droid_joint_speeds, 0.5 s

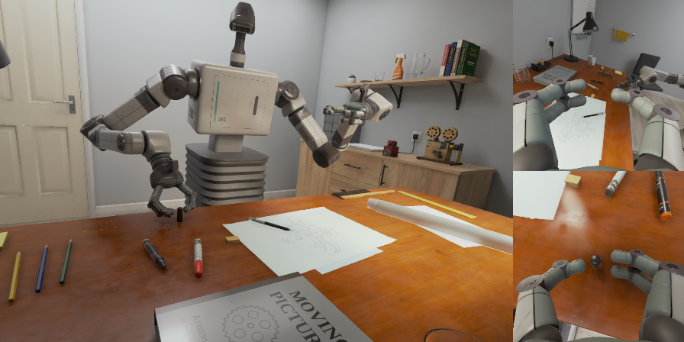R joints -19 48 15 127 -133 53 -87, 484 -320 772, 64 18 -75, 28 -96 1, 32, tips 0 -25 129, 12 24 131, -12 24 130. L joints 37 28 -7 118 97 -71 64, 594 97 1068, 21 -97 -14, -96 -23 17, 32, tips 0 25 129, 12 -23 130, -12 -23 130. Torso joints 191. Camera 1185 -468 1062, -86 46 -22, 46 88 7

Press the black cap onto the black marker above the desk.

[0.10, 0.16, 0.16, 0.08, 0.05, 0.28, 0.16, 0.76, 0.000, 0.003, -0.001, 0.000, -0.002, 0.000, 0.000, -0.002, 0.000, -0.20, -0.12, -0.36, 0.20, -0.47, 0.28, 0.01, 0.75, 0.000, 0.000, 0.000, 0.000, 0.000, 0.000, 0.000, 0.000, 0.000, -0.003]
